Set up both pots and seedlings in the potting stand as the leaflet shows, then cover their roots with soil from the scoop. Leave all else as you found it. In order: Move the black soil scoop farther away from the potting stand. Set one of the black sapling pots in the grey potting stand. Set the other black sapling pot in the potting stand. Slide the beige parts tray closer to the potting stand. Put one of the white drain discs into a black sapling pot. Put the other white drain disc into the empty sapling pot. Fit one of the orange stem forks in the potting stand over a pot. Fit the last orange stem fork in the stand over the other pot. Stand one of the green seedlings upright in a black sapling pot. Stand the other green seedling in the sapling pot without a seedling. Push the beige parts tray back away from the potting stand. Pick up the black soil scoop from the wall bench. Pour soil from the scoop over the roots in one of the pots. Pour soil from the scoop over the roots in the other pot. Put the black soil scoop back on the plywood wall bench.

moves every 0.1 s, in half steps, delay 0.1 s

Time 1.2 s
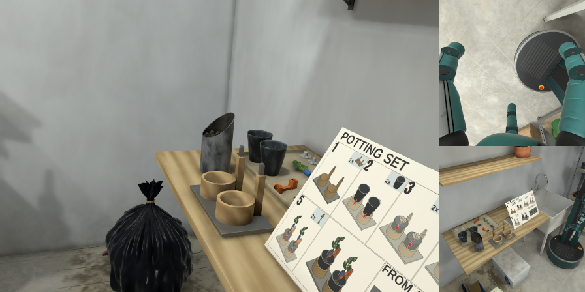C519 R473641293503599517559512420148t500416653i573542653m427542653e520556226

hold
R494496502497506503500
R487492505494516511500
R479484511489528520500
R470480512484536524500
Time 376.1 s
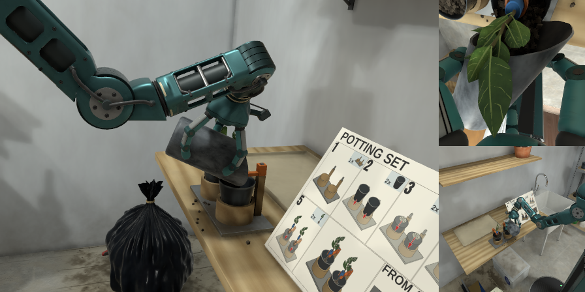C519 R501576459468594508493506400102t500426650i547527653m456525653e456539419

hold
hold
hold
hold
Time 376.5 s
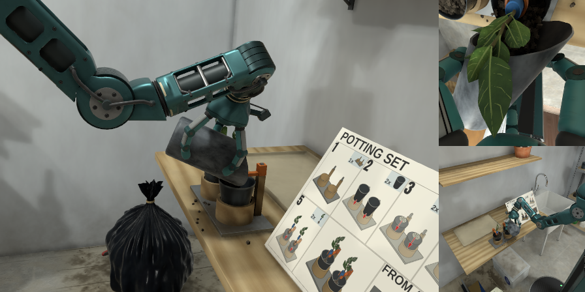C519 R501576459468594508493506400102t500426650i547527653m456525653e456539419

hold
hold
hold
hold
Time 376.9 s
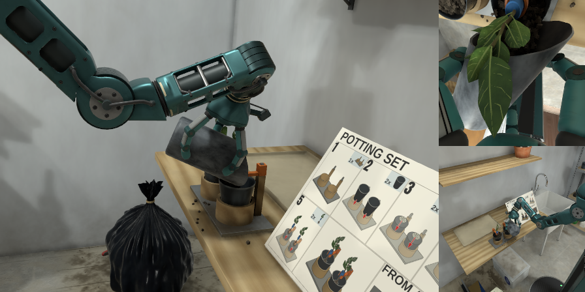C519 R501576459468594508493506400102t500426650i547527653m456525653e456539419

hold
hold
hold
hold
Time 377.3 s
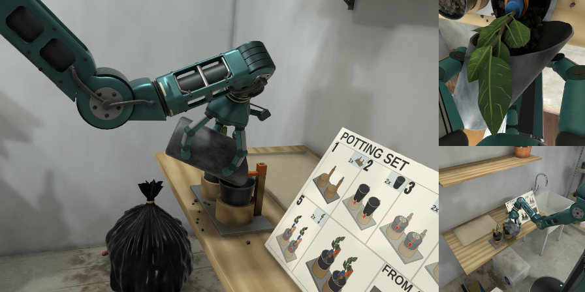C519 R501576459468594508493506400102t500426650i547527653m456525653e456539419

hold
hold
hold
hold
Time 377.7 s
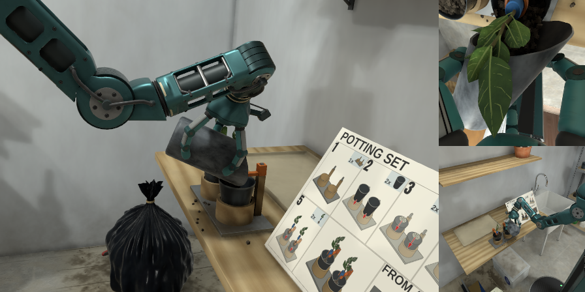C519 R501576459468594508493506400102t500426650i547527653m456525653e456539419

hold
hold
hold
hold
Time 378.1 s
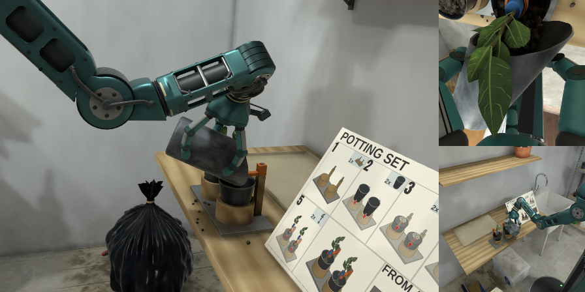C519 R501576459468594508493506400102t500426650i547527653m456525653e456539419

hold
hold
hold
hold
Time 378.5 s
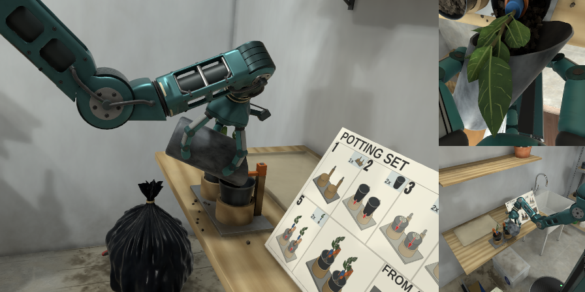C519 R501576459468594508493506400102t500426650i547527653m456525653e456539419

hold
hold
hold
hold
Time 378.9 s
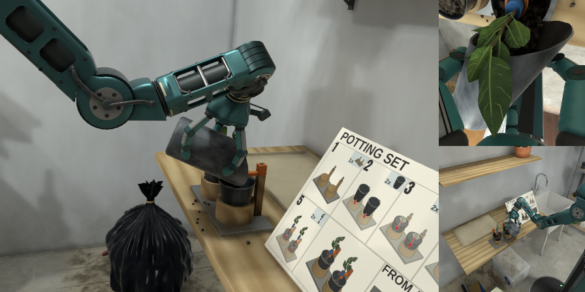C519 R501576459468594508493506400102t500426650i547527653m456525653e456539419

hold
hold
hold
hold
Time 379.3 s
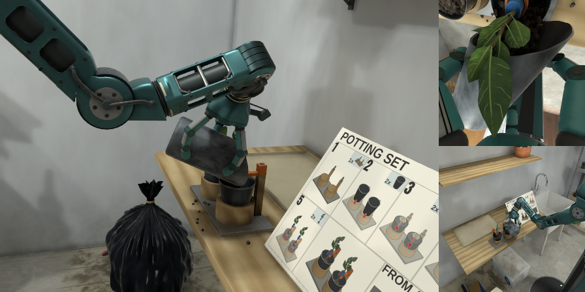C519 R501576459468594508493506400102t500426650i547527653m456525653e456539419

hold
hold
hold
hold
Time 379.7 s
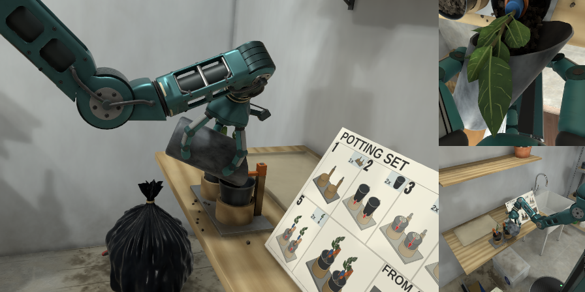C519 R501576459468594508493506400102t500426650i547527653m456525653e456539419

hold
hold
hold
hold
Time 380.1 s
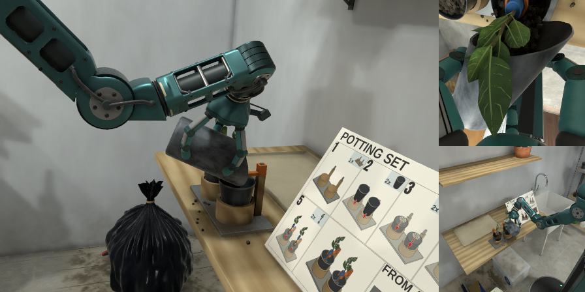C519 R501576459468594508493506400102t500426650i547527653m456525653e456539419

hold
hold
hold
hold
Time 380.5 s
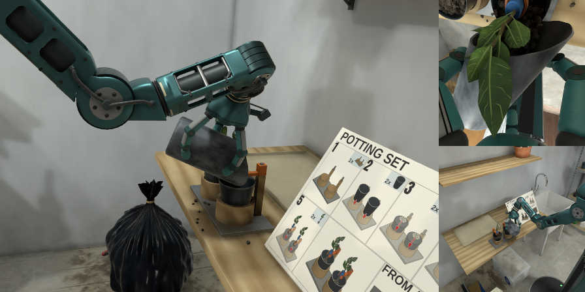C519 R501576459468594508493506400102t500426650i547527653m456525653e456539419

hold
hold
hold
hold
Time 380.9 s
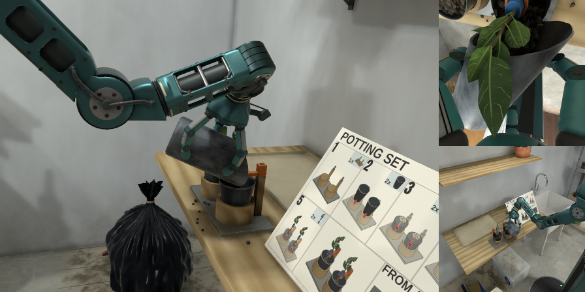C519 R501576459468594508493506400102t500426650i547527653m456525653e456539419

hold
hold
hold
hold
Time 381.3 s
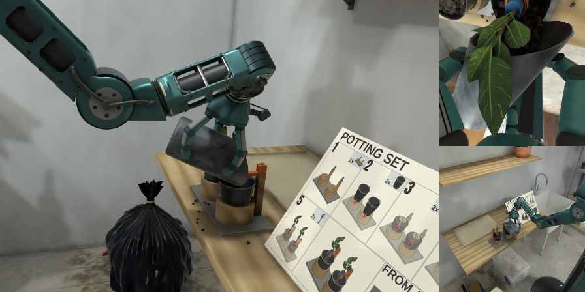C519 R501576459468594508493506400102t500426650i547527653m456525653e456539419

hold
hold
hold
hold
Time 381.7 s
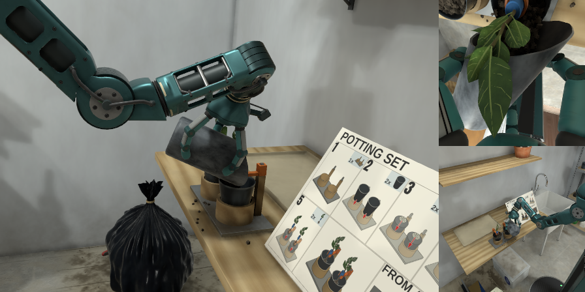C519 R501576459468594508493506400102t500426650i547527653m456525653e456539419

hold
hold
hold
hold
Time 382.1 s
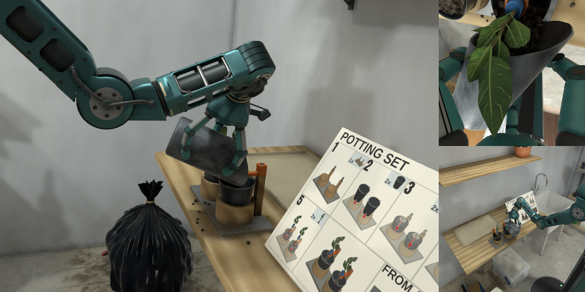C519 R501576459468594508493506400102t500426650i547527653m456525653e456539419

hold
hold
hold
hold
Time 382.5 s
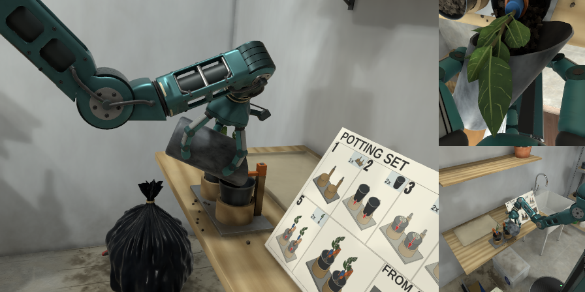C519 R501576459468594508493506400102t500426650i547527653m456525653e456539419

hold
hold
hold
hold
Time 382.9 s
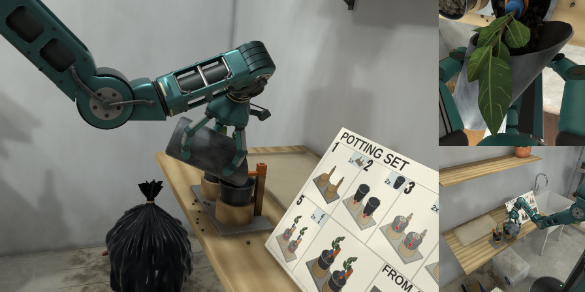C519 R501576459468594508493506400102t500426650i547527653m456525653e456539419

hold
hold
hold
hold
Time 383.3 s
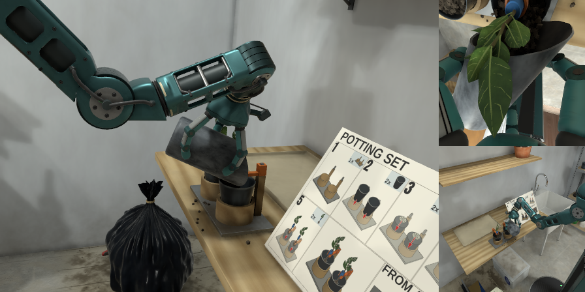C519 R501576459468594508493506400102t500426650i547527653m456525653e456539419

hold
hold
hold
R501498497504500500500
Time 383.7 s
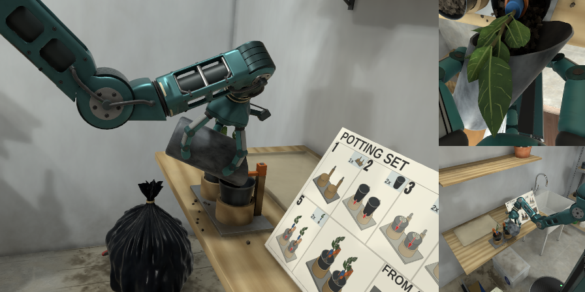C519 R501576459468594508493506400102t500426650i547527653m456525653e456539419

R503500497509502501500
R504500494511504500500
R504500494510504498500
R504500494510504498500
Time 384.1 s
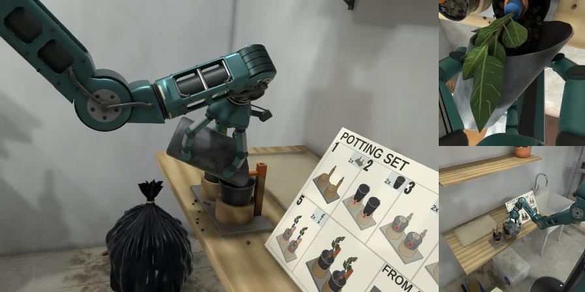C519 R501577459468594514491511401102t500426650i547527653m456525653e455540417

R503500497510504498500
R503500497510504498500
R504500494511500500500
R514498486507482501500
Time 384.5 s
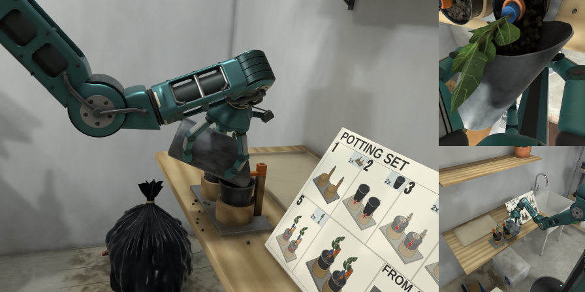C519 R502577458471593521489519402102t500426650i547527653m456525653e454542415

R519498484503468501500
R509498496503494501500
R491498515503530501500
R478498526503550501500
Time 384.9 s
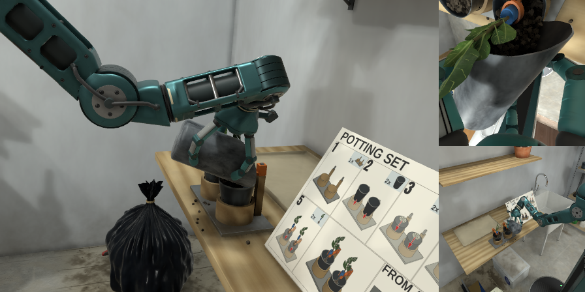C519 R504577456468592521499522402102t500426650i547527653m456525653e458538414

R476496525503546501500t500527502i487493498m511494498
R487496505503510501500
R505498485503472501500
R524500473503454501500
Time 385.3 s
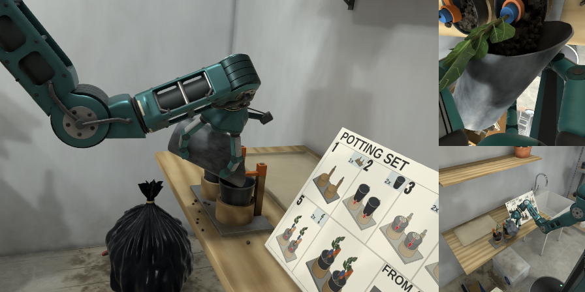C519 R500577460474592530474523406102t500426650i546527653m456525653e449545413

R527500476503456501500
R511498495503492501500
R489496515503532501500
R474496526503550501500
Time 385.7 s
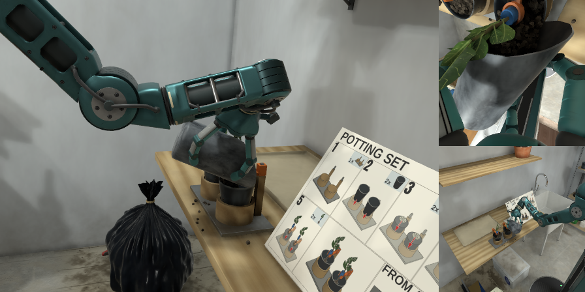C519 R505577456467591525496525403102t500426650i546527653m456525653e458538414

R474496526504546500500
R490498506504510500500
R508500484503472501500
R524500473503454501500
